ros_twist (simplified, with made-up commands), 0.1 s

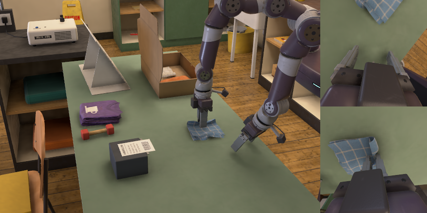R 444 -214 14, 0 2 -100, 0 -100 -2, 17. L 350 -24 24, 25 -42 -87, -87 -49 -1, 85. Base. Camera 926 1085 815, -20 -86 -47, -97 23 -1

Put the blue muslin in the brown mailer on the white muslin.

right_twist: {linear: {x: -0.002, y: 0.017, z: 0.000}, angular: {x: 0.02, y: -0.01, z: -0.01}}
right_gripper: {position: 0.014}
left_twist: {linear: {x: 0.000, y: 0.000, z: 0.000}, angular: {x: 0.00, y: 0.00, z: 0.00}}
left_gripper: {position: 0.085}
cmd_vel: {linear: {x: 0.000, y: 0.000}, angular: {z: 0.00}}
